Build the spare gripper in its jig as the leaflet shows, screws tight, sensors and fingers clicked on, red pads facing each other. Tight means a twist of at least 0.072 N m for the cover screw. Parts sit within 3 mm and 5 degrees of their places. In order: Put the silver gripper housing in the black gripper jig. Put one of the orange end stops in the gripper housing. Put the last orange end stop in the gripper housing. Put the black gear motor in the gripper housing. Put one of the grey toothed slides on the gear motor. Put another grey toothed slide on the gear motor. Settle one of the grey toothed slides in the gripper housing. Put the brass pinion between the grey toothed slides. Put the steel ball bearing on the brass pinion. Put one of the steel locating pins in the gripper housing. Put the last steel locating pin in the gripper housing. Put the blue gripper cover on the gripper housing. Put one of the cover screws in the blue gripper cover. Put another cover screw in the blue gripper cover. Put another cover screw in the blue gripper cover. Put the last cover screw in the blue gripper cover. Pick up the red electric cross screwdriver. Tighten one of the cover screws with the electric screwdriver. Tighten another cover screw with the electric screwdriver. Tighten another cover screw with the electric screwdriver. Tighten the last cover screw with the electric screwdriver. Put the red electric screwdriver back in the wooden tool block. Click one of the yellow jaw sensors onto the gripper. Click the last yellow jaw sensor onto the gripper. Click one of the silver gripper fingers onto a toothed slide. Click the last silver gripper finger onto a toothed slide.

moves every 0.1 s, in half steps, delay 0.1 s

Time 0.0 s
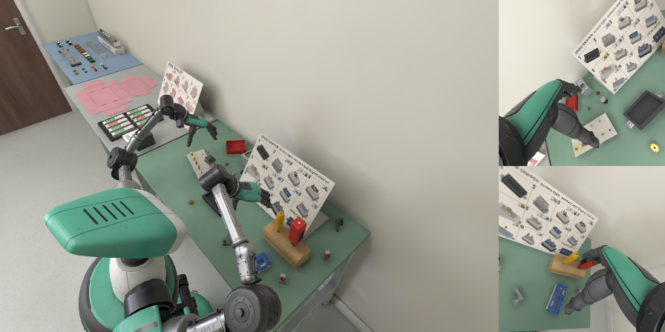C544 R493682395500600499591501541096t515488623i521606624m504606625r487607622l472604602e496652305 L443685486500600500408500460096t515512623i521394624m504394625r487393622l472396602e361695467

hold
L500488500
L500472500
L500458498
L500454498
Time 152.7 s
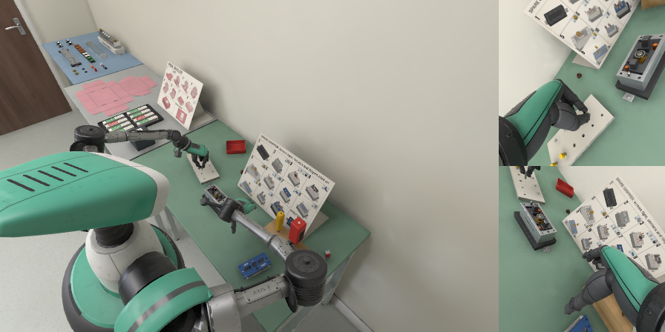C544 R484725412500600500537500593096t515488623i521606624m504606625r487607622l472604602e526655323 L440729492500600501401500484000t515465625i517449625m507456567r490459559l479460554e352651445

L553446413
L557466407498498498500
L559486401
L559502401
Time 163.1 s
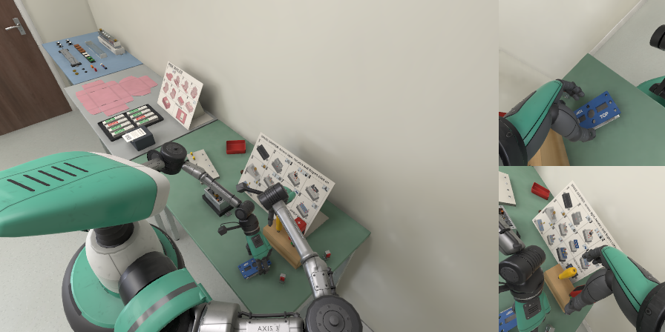C544 R517690397500600500537500593096t515488623i521606624m504606625r487607622l472604602e531638292 L500746378500600500451500587071t515496624i523410625m506410625r490460566l479461560e423670442

L492508500
L494516500500502500500
L498520500e504504496
L500520498
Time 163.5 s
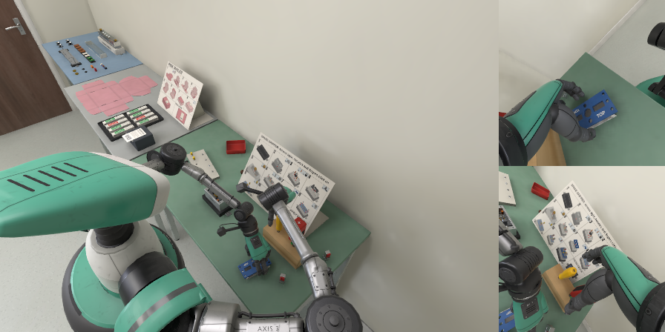C544 R516690397500600500537500593096t515488623i521606624m504606625r487607622l472604602e531638292 L499749378500600500452500588071t515496624i523410625m506410625r490460566l479461560e423671441

L500518500t500496500i500503500m500503500
Lt500494500i500505500m500505500
Li500505500m500505500
Lt500495500i500505500m500505500
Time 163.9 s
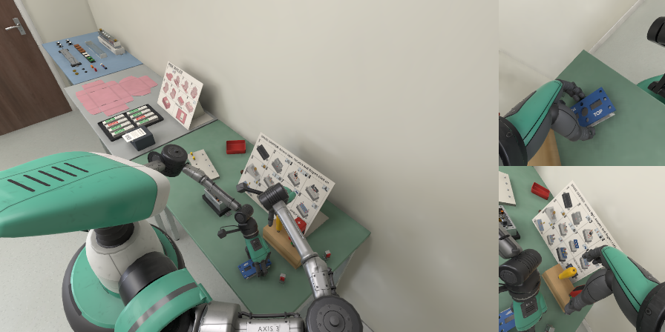C544 R517690397500600500537500593096t515488623i521606624m504606625r487607622l472604602e531638292 L499752378500600500452500588062t515491624i523415625m506414625r490460566l479461560e423672441

L500500500t500495500i500505500m500505500
Li500505500m500505500
Lt500496500i500505500m500505500
Lt500501500i501500500m499500500
Lt500492500i500503500m500503500r500500499l500500499
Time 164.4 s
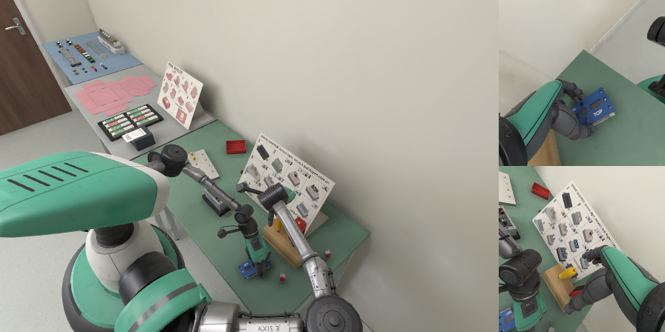C544 R517690397500600500537500593096t515488623i521606624m504606625r487607622l472604602e531638292 L499752378500600500452500588054t515489624i524419625m506419625r490460566l478461560e423672441

Lt501484498i499506499m500506498r500500497l501500497
L498496500t501478497i499510499m500509498
L498478502500496500500m500509498r500500497
L496456510500492498500t501479497i499511499m500511498r500500497l501500497
L482440534500476498500
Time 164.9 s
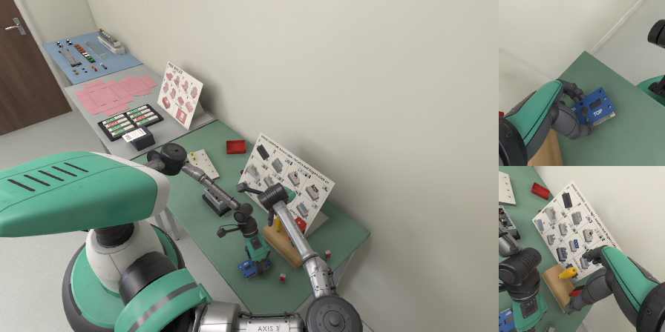C544 R517690397500600500537500593096t515488623i521606624m504606625r487607622l472604602e531638292 L498747379500600500449500586051t515486624i524420625m506420625r490460562l479461556e422669443

L469434558500458500500i499511499r500500497
L459432576500444500500r500500497l500500498
L453432584498438500500e402448539
L451442590498436500500
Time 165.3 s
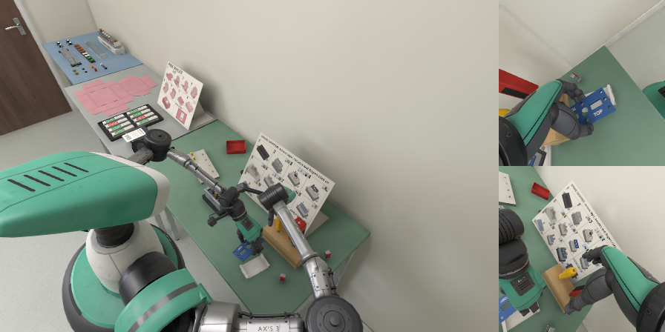C544 R517690397500600500537500593096t515488623i521606624m504606625r487607622l472604602e531638292 L490733394501600500421501561051t515486624i523420625m507420625r491460559l479461553e404658452

L451456592500436502500t502479496r500499498l500499498
L447472599500436502500
L445486605500436502500
L443498607500434502500r499499499l500499499
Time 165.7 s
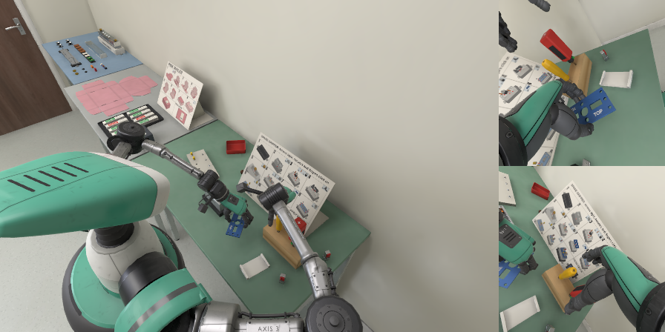C544 R517690397500600500537500593096t515488623i521606624m504606625r487607622l472604602e531638292 L479726415501600500402501518051t515486624i524420625m507420625r491460557l479460552e380655454

L443500609500434500500
L443500607500436500500
L443500607502438502500r500498499l500499500
L447500599502442502500
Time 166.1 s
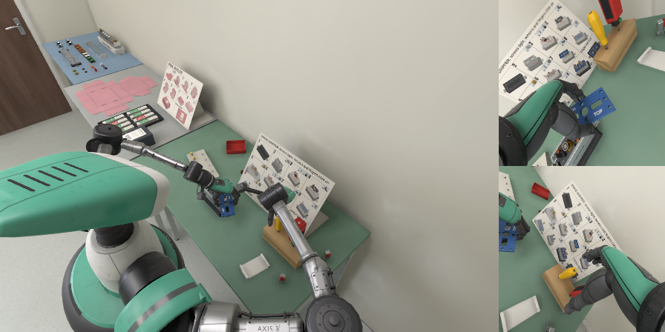C544 R516690397500600500537500593096t515488623i521606624m504606625r487607622l472604602e531638292 L467726438501600500405501470051t515486624i524420625m507420625r490458556l478459551e363654450

L453500590500446500500
L459502576500454500500
L467506560500464502500
L480518536502478502500
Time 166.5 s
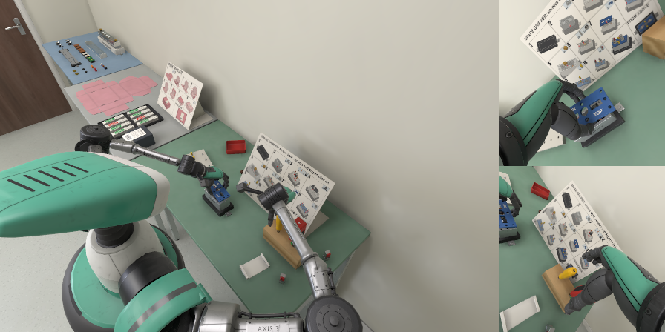C544 R517690397500600500537500593096t515488623i521606624m504606625r487607622l472604602e531638292 L459726454501600500419501442051t515486624i524420625m507420625r490457556l478458551e357653448

L492524516502490500500
L498518504500496500500e508498504
hold
hold
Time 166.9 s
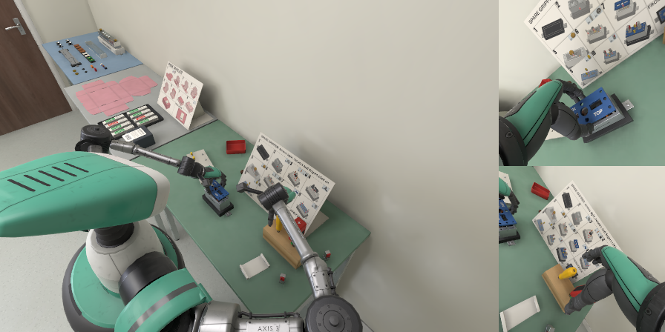C544 R517690397500600500537500593096t515488623i521606624m504606625r487607622l472604602e531638292 L457730457501600500424501435051t515486624i524420625m507420625r490457556l478458551e357654448

hold
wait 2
L500500500
L498504500
L498506500498502500500
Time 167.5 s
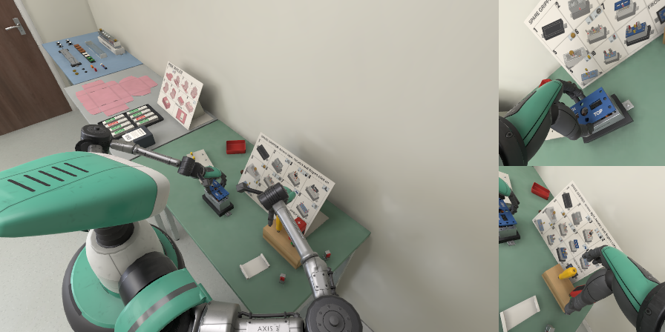C544 R517690397500600500537500593096t515488623i521606624m504606625r487607622l472604602e531638292 L457730457501600500424501435051t515486624i524420625m507420625r490457556l478458551e357653448

L498506500496502498500
L498506500
L498506500
L500506500
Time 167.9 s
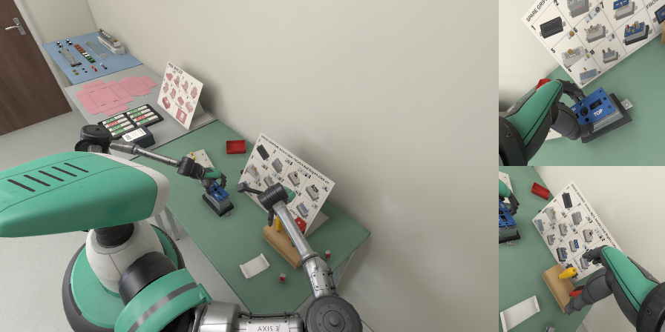C544 R517690397500600500537500593096t515488623i521606624m504606625r487607622l472604602e531638292 L457732457502600498423500436051t515486624i524420625m507420625r490457556l478458551e357653448

L500508500
L500508500
L500508500
L500508500
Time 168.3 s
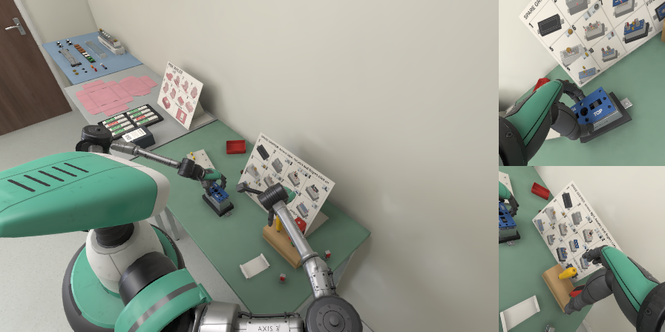C544 R517690397500600500537500593096t515488623i521606624m504606625r487607622l472604602e531638292 L457734457501600498423500436051t515486624i524420625m507420625r490457556l478458551e358654448

L500508500
L500510500
L500510498
L500510498
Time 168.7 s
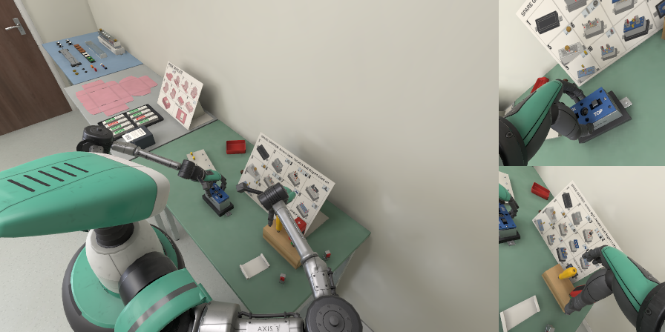C544 R517690397500600500537500593096t515488623i521606624m504606625r487607622l472604602e531638292 L457736457502600498423500436051t515486624i524420625m507420625r490457556l478458551e358654448

L500508500
L500506500
hold
L500498500
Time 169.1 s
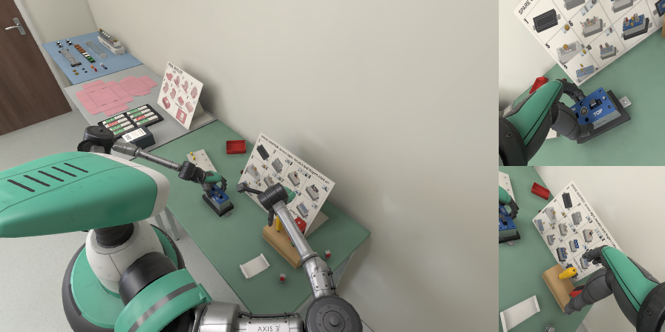C544 R516690397500600500537500593096t515488623i521606624m504606625r487607622l472604602e531638292 L457738457502600499423500436050t515486624i524420625m507420625r490457556l478458551e359655448

hold
hold
hold
hold
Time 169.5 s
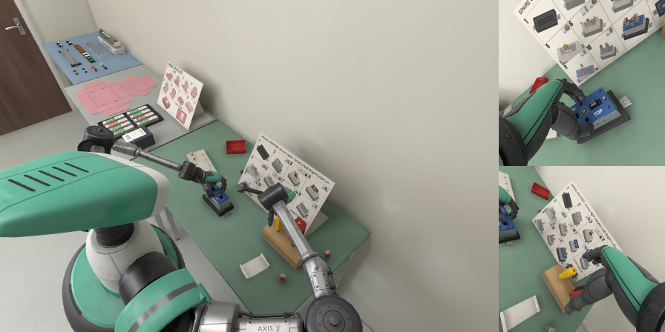C544 R517690397500600500537500593096t515488623i521606624m504606625r487607622l472604602e531638292 L457737457502600498423500436050t515486624i524420625m507420625r490457556l478458551e359655448

hold
Lt500488499i500506499m500506499
Lt500499500i500501500m500501500
Lt500501500i500499500m500499500
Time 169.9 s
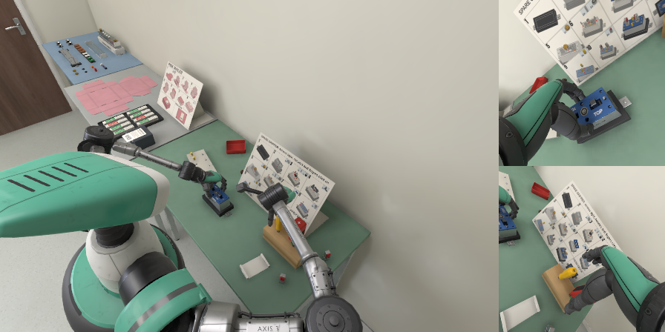C544 R517690397500600500537500593096t515488623i521606624m504606625r487607622l472604602e531638292 L457737457502600499423500436052t515487624i524420625m507420625r490457556l478458551e359655448

L498500500t500501500i500498500m500498500
Lt500501500i500498500m500498500
Lt500502500i500497500m500497500
L500500500t500506500i500495500m500495500r500501502l500501501
Lt500505500i500496500m500496500r500502506l501502505
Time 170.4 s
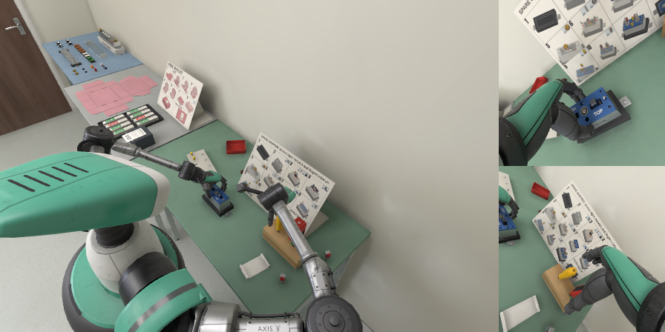C544 R517690397500600500537500593096t515488623i521606624m504606625r487607622l472604602e531638292 L457737457502600499423500436058t515489624i524417625m507417625r490457556l478458551e359655448

Lt500503500r500501505l500501503
Lr500501503l501502505
L500492500r500500502l500501504
L500478500r500500502
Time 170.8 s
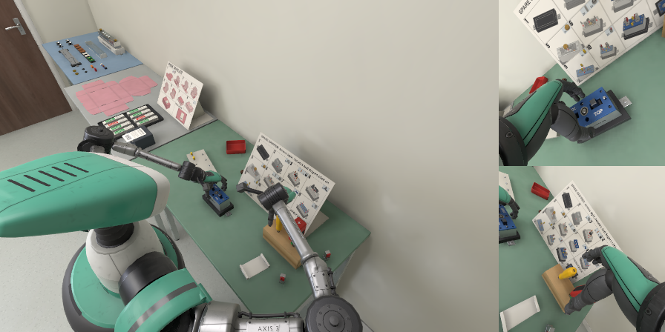C544 R517690397500600500537500593096t515488623i521606624m504606625r487607622l472604602e531638292 L457738457502600499423500436065t515493624i524414625m507413625r490459561l478460555e359655448

L500466500r500500502
L500458498r500500502l501500502
L500460500r500500502
L500468500r500500502
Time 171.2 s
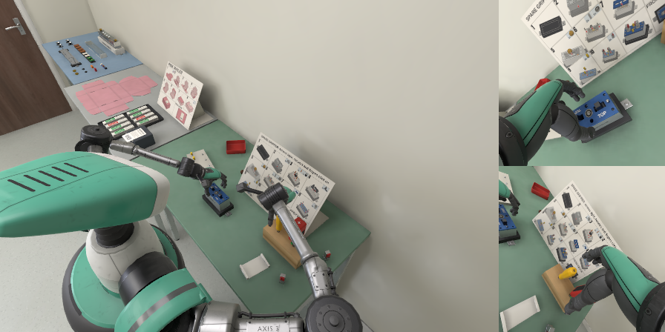C544 R517690397500600500537500593096t515488623i521606624m504606625r487607622l472604602e531638292 L457730457502600499423500436065t515493624i524414625m507413625r490459564l479461559e356653447

L500480498
L500490500r500501501
hold
hold
